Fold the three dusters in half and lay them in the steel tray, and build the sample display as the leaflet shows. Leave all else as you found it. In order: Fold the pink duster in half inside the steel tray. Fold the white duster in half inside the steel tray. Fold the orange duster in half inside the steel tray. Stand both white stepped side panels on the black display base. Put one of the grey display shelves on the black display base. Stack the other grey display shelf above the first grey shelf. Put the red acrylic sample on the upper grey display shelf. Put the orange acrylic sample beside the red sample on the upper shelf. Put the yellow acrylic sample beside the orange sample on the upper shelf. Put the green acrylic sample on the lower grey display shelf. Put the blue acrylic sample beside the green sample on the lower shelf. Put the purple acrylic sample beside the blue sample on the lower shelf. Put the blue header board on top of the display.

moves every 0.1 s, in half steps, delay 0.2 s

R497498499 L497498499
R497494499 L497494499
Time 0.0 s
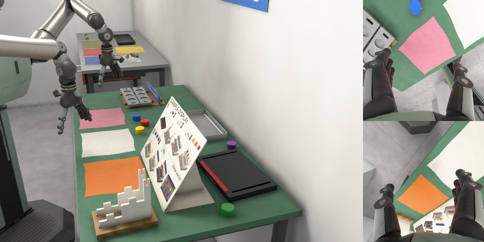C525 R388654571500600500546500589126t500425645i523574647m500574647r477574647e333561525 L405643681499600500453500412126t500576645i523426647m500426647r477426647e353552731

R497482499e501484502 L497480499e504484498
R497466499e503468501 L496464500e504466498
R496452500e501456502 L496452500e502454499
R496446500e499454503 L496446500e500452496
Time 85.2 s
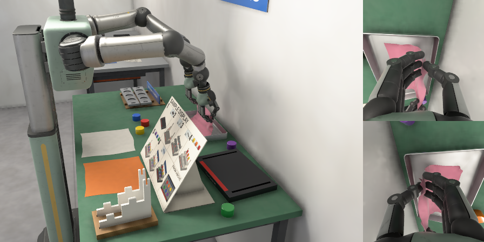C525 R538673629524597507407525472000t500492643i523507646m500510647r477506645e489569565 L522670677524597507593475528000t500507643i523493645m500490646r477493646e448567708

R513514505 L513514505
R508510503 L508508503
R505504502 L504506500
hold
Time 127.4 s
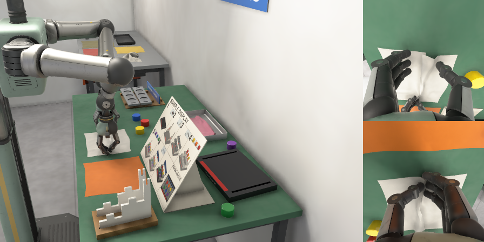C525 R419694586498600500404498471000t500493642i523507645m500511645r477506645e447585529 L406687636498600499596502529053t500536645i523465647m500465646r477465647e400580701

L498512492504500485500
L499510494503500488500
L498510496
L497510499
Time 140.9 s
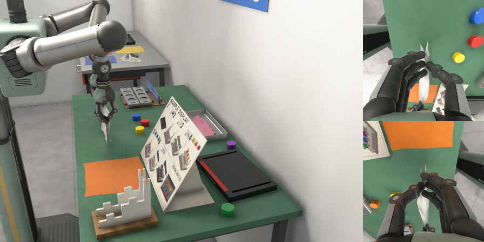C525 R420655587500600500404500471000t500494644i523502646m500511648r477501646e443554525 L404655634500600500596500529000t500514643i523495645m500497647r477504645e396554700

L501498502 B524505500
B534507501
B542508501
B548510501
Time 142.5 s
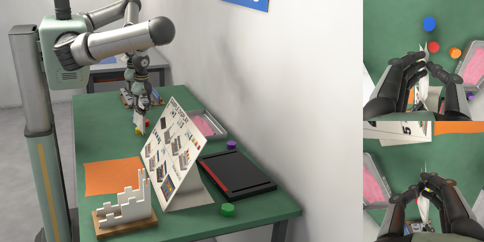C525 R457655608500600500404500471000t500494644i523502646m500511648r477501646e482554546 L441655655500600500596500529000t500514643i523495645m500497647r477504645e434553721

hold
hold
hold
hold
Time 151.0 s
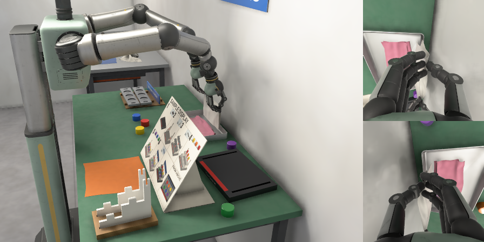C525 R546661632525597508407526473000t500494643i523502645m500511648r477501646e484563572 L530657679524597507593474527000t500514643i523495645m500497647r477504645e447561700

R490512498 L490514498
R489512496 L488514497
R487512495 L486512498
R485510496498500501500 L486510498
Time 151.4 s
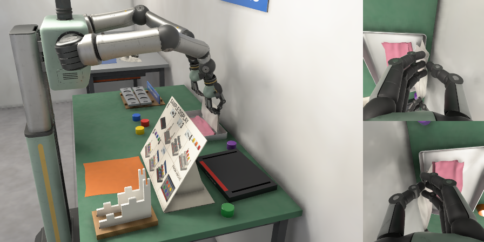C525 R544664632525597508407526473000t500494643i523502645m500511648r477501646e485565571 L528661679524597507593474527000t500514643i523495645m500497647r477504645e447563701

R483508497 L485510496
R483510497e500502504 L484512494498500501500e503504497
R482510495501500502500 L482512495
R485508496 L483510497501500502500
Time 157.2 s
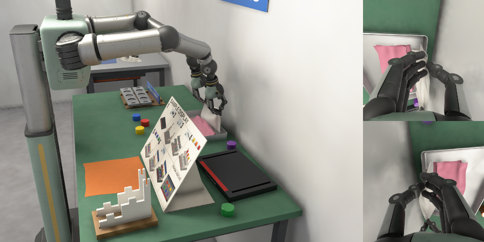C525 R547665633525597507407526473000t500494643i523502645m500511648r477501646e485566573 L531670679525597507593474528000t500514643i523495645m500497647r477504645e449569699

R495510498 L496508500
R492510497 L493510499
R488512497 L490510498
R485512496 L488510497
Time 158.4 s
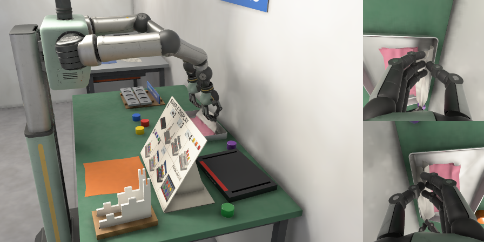C525 R541672631524597507407525472000t500494643i523502645m500511648r477501646e485569570 L526677677524597507593475528000t500514643i523495645m500497647r477504645e448572701

R481512493 L483510497
R481512493498500501500 L485508496
R482512495499500503500e500504509 L485506496
R480514496 L483508497499500503500
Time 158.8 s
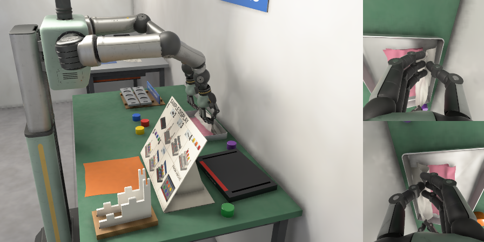C525 R537676630523597507407524472000t500494643i523502645m500511648r477501646e486570568 L523680677522597507593477528000t500514643i523495645m500497647r477504645e448573702

R480512496 L484508499
R482512495498500501500 L485508496
R480512496499500503500 L485508496
R480512496 L485508496
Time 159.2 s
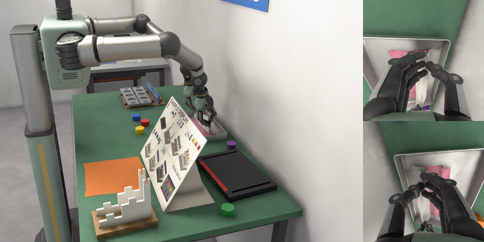C525 R534679629522597507407523472000t500494643i523502645m500511648r477501646e486571568 L520682676521598506593478528000t500514643i523495645m500497647r477504645e447574703

R482512495 L485506496499500503500
R481512493 L485506496
R481512493499500503500 L485506496
R482510495 L483506497499500503500e501502497
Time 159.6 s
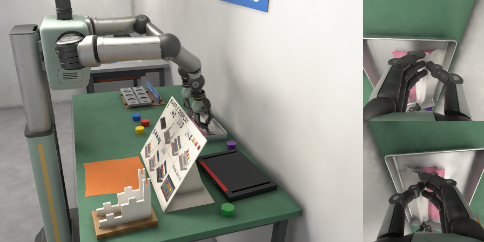C525 R530682628521598506406522472000t500494643i523502645m500511648r477501646e486572567 L517684675520598506594479528000t500514643i523495645m500497647r477504645e447575704

R482508495499500503500 L483506497e502498495
R482508495 L485506496e501506497
R482508495499500503500 L484504494499500503500e501508497
R480510494 L482506495
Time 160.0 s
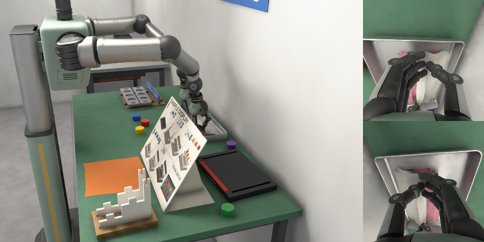C525 R527684626519598506406520472000t500494643i523502645m500511648r477501646e486573565 L514685674519598505594480528000t500514643i523495645m500497647r477504645e447574704

R480508496499500503500 L483506497
R485506496 L486504498501500502500
R488504499 L488502499499500503500
R493500499 L495500498
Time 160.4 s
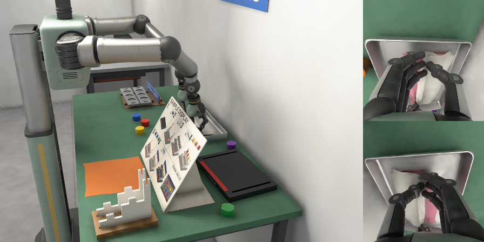C525 R523687625517598505406518472000t500494643i523502645m500511648r477501646e486574565 L511687673518598505594482528000t500514643i523495645m500497647r477504645e447575705

L497500499
hold
hold
hold
Rt500500499i500503500m500497498r500504500 Lt500500501i500497501m500500499r500495501
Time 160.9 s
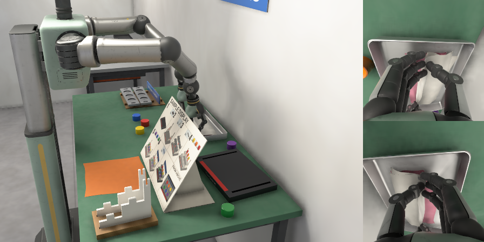C525 R522687625517598505406518472000t500494643i523502645m500511648r477501646e486574564 L510687673516599505594483528000t500514643i523495645m500497647r477504645e447575705

Rt500489501i500514501m500506499r500515501 Lt500507501i500488501m500488500r500483502
Rt500479502i500518501m500514499r500519501 L496498500t500513502i500480502m500478500r500477502
Rt500478502i500521501m500515500r500522501 Lt500514501i500481501m500481500r500475501
Ri500516500m500513500r500516500 Li500487500m500485500r500482500
Ri500510500r500510500 Lm500491500r500488500
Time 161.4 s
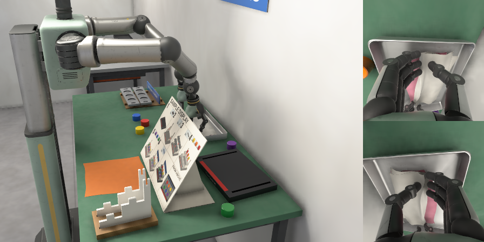C525 R522687625517598505406518472018t500482645i523515646m500518647r477515646e486574564 L510687673516599505594483528019t500521645i523482647m500484647r477487647e447575705

Li500497500r500494500
hold
hold
hold
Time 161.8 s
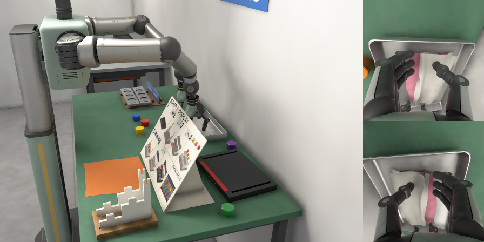C525 R522687625517598505406518472038t500471645i523527646m500527647r477527646e486574564 L510687673516599505594483528037t500529645i523473646m500473647r477473647e447575705

hold
R497498499
R495498498
L496498500
R496496500 L495496498
R496496500
R495494498 L496492500
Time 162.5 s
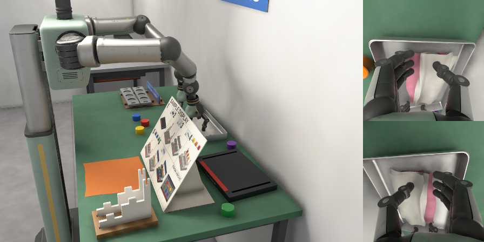C525 R522687625517598505406518472040t500470645i523528646m500528647r477528646e486574564 L510687673516599505594483528039t500529645i523472647m500472647r477472647e446575706

R495490498 L493490499
R493484499501500502500 L493484499
R492480497499500503500 L490478498
R490474498 L490472498501500502500
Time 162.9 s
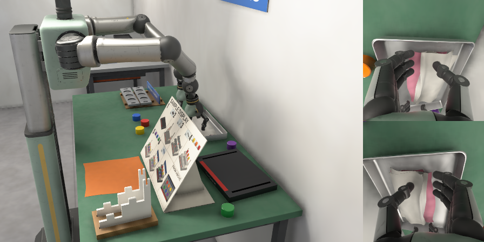C525 R521686625517598505406518472040t500470645i523528646m500528647r477528646e486574564 L509686672516599505594483528039t500529645i523472647m500472647r477472647e446574706

R488470499499500503500 L488470497499500503500
R490464498 L488464497499500503500
R488456497499500503500 L483456497499500503500
R484448494499500503500 L480450494500500504500
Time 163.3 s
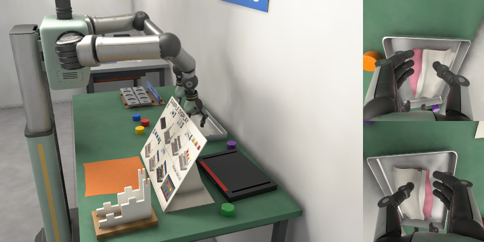C525 R519681624515599504405516472040t500470645i523528646m500528647r477528646e486570562 L508681672516599505595484528039t500529645i523472647m500472647r477472647e445571708

R480442496500500504500 L477444493498500505500
R480438496498500505500 L477438493
R482440495498500505500e492462497 L475438494500500504500e489460505
R480440496498500505500 L473440495498500505500e491462500
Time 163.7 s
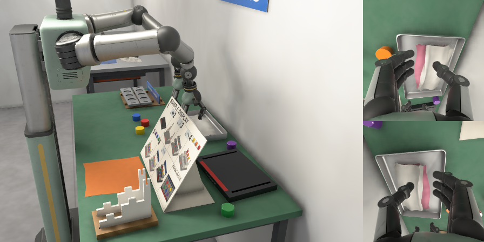C525 R516669623513599504405514472040t500470645i523528646m500528647r477528646e485564559 L503669671513599504595487528039t500529645i523472647m500472647r477472647e444564710

R477438493 L473440493498500505500
R470444492498500505500 L467444491498500505500
R463450491498500505500 L458450486498500505500
R454456486498500505500 L448456487500500504500
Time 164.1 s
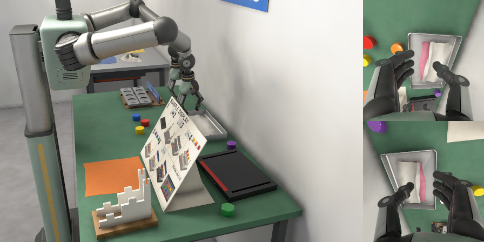C525 R512656622510599503405510472040t500470645i523528646m500528647r477528646e483555556 L498656669510599503595490528039t500529645i523472647m500472647r477472647e440555712

R445462486 L442460483500500504500
R440464484498500505500 L434466482498500505500
R437466483 L432468481498500505500
R434472480498500505500 L429474480498500505500e485480511
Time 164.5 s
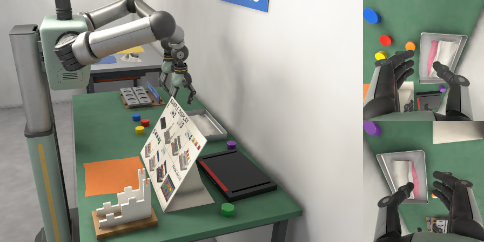C525 R501647619507600502404507471040t500470645i523528646m500528647r477528646e481550551 L487647666507600502596493528039t500529645i523472647m500472647r477472647e436550716

R432482481 L429482480500500504500
R426490479498500505500e493490484 L426490477500500504500
R425500479e493494485 L426498477e492492506
R425504479499500503500 L424504478499500503500e490478498
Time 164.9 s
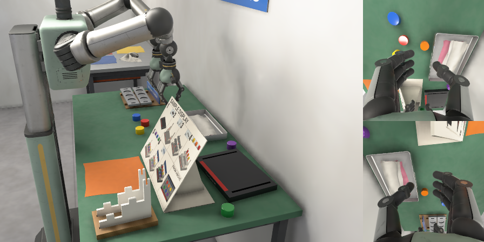C525 R487642615504600501404504472040t500470645i523528646m500528647r477528646e479547545 L471642661504600501596496528039t500529645i523472647m500472647r477472647e433545719

R424506478499500503500 L421508477498500505500e494482496
R426508479 L424508478e499494498
R437508483500500504500 L434508482e502502499
R453504489 L450506488499500503500
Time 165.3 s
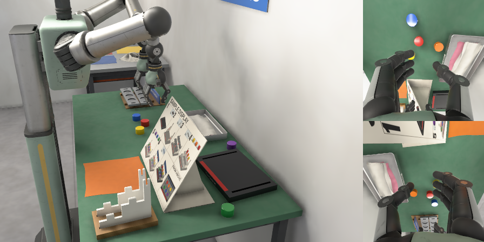C525 R471644610502600500404502472040t500470645i523528646m500528647r477528646e478546542 L455644656501600500596499529039t500529645i523472647m500472647r477472647e431542719

R467502491499500503500 L467504491
R482502495 L482500495
hold
hold
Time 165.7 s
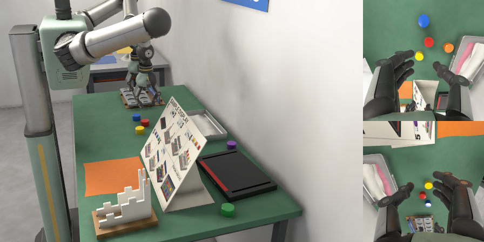C525 R462645607500600500404500472040t500470645i523528646m500528647r477528646e478546541 L446645654500600500596500528039t500529645i523472647m500472647r477472647e431542719

hold
B499497500
B495490500
R497498497 B489480500
B484471500
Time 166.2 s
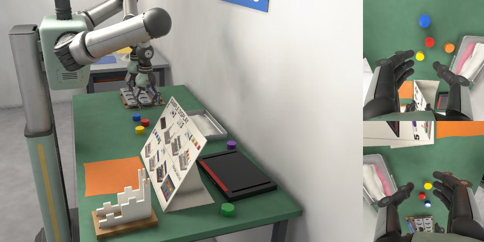C525 R462645607500600500404500472040t500470645i523528646m500528647r477528646e478546541 L446645654500600500596500528039t500529645i523472647m500472647r477472647e431542719

B480463500
B476456500
B473450500
B471445500
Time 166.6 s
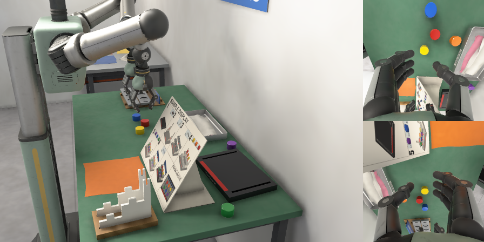C525 R460645597500600500404500472040t500470645i523528646m500528647r477528646e475546528 L444645644500600500596500529039t500529645i523472647m500472647r477472647e428542706

B470443500
B468440501
B469441501
B469441500
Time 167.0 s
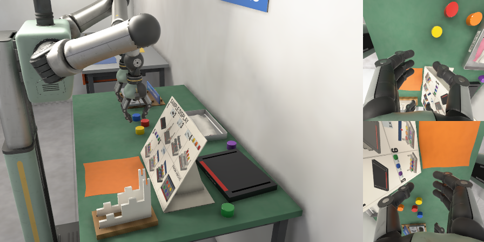C525 R454645568500600500404500472040t500470645i523528646m500528647r477528646e470546502 L438645615500600500596500529039t500529645i523472647m500472647r477472647e423542680

B471446500
B472449500
B476455500
B480463500
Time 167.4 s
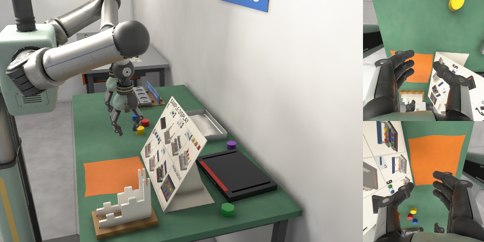C525 R449645543500600500404500471040t500470645i523528646m500528647r477528646e465546474 L433645590500600500596500529039t500529645i523472647m500472647r477472647e417542652

B484470500
B489479500
B494489500
hold
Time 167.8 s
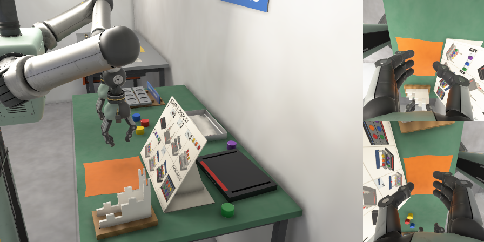C525 R444645521500600500404500471040t500470645i523528646m500528647r477528646e461546456 L428645568500600500596500529039t500529645i523472647m500472647r477472647e413542634

hold
hold
hold
hold
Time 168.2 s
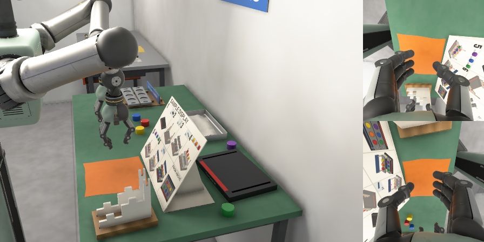C525 R444645519500600500404500471040t500470645i523528646m500528647r477528646e460546453 L428645565500600500596500529039t500529645i523472647m500472647r477472647e413542631

hold
hold
hold
hold
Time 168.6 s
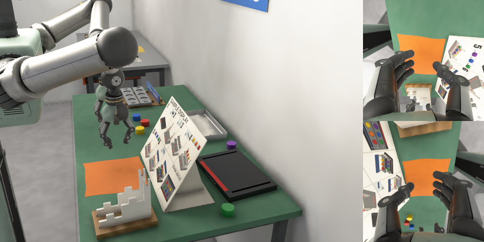C525 R444645518500600500404500471040t500470645i523528646m500528647r477528646e460546453 L428645565500600500596500529039t500529645i523472647m500472647r477472647e413542630

R496516500t500497499i500503500m500503500r500503500 L496518500t500503500i500497500m500497500r500497500
R493538499t500494499i500506500m500506500r500506500 L493538499t500507500i500493500m500493500r500494500
R492562497t500491500i500509500m500509500r500510500 L493562499t500510500i500490500m500490500r500491500
R490578498t500492500i500508500m500508500 L492578502t500509500r500492500
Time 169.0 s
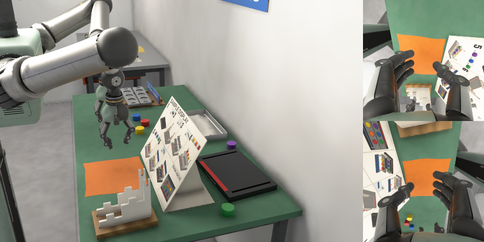C525 R444646519500600500404500471040t500470645i523528646m500528647r477528646e461547453 L427646565500600500596500529040t500530645i523472647m500472647r477472647e413543630

R490582498501500502500t500494500 L490584502498500501500
R488584497e516556521 L489584501e523560492
R488582497500500500500 L489584501500500500500e522558490
R487582495 L487584501i500499500e519562489
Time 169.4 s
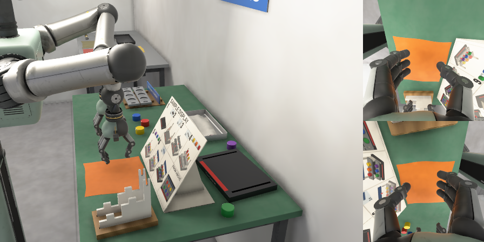C525 R442660518499600500404499471056t500463645i523536646m500536647r477537646e465559457 L426660565500600500596500529057t500538645i523463647m500463647r477464647e419555629

R489570496500500500500 L491572500500500500500
R493556499 L494556501
R496542500500500500500 L496542500
R497532499 L497532499
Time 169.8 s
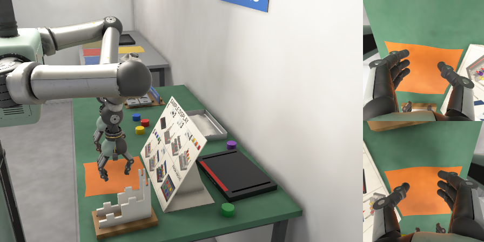C525 R440680517498600500404498472059t500460645i523538646m500538647r477538646e467570461 L424680565499600500596501529060t500540645i523462647m500462647r477462647e423567627

R497524499 L498526501
R497524499 L498524501
R497520499 L497520499
R498516501 L497516499
